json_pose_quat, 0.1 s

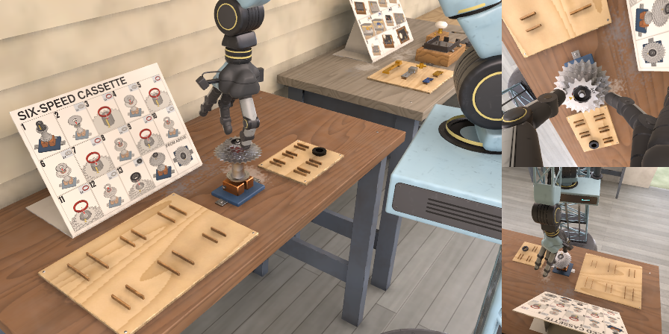R 585 48 158, 2 5 -100, 85 -53 -1, 64, tips 0 -45 176, 30 124 157, 0 43 178, -30 124 157. Camera 19 995 693, 42 -76 -50, -87 -49 0
{"arm": {"position": [0.585, 0.048, 0.158], "rotation": [0.016, -0.874, -0.485, -0.018], "gripper": 0.064, "thumb": [0.000, -0.045, 0.176], "index": [0.030, 0.124, 0.157], "middle": [0.000, 0.043, 0.178], "ring": [-0.030, 0.124, 0.157]}}

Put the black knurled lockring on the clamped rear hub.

{"arm": {"position": [0.585, 0.048, 0.170], "index": [0.030, 0.125, 0.157]}}
